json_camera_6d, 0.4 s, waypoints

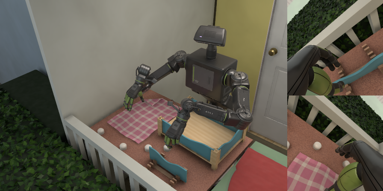R -47 58 1763, 6 81 58, -71 44 -54, 96, tips 15 -12 123, 21 106 124, 4 106 125, -13 107 122, -28 104 102. L 151 248 1489, 7 81 59, 70 -46 55, 32, tips 15 -23 124, 24 -71 125, 6 -70 125, -10 -40 66, -21 -39 59. Base. Camera 1281, -6 -81 -58
{"right": {"position": [-0.047, 0.058, 1.763], "rotation": [0.697, 0.380, -0.609, -0.715, 0.442, -0.542], "gripper": 0.096, "thumb": [0.015, -0.012, 0.123], "index": [0.021, 0.106, 0.124], "middle": [0.004, 0.106, 0.125], "ring": [-0.013, 0.107, 0.122], "little": [-0.028, 0.104, 0.102]}, "left": {"position": [0.151, 0.248, 1.489], "rotation": [-0.713, -0.369, 0.596, 0.698, -0.462, 0.548], "gripper": 0.032, "thumb": [0.015, -0.023, 0.124], "index": [0.024, -0.071, 0.125], "middle": [0.006, -0.070, 0.125], "ring": [-0.010, -0.040, 0.066], "little": [-0.021, -0.039, 0.059]}, "base": [0.000, 0.000, 0.000]}

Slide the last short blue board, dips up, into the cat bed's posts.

{"right": {"position": [-0.046, 0.057, 1.763], "rotation": [0.697, 0.379, -0.609, -0.714, 0.442, -0.543], "gripper": 0.096, "thumb": [0.015, -0.012, 0.123], "index": [0.021, 0.106, 0.124], "middle": [0.004, 0.106, 0.125], "ring": [-0.013, 0.107, 0.122], "little": [-0.028, 0.104, 0.102]}, "left": {"position": [0.142, 0.328, 1.513], "rotation": [-0.711, -0.365, 0.601, 0.700, -0.446, 0.557], "gripper": 0.032, "thumb": [0.015, -0.022, 0.124], "index": [0.024, -0.071, 0.125], "middle": [0.006, -0.071, 0.125], "ring": [-0.010, -0.040, 0.066], "little": [-0.021, -0.039, 0.059]}, "base": [0.000, 0.000, 0.000]}
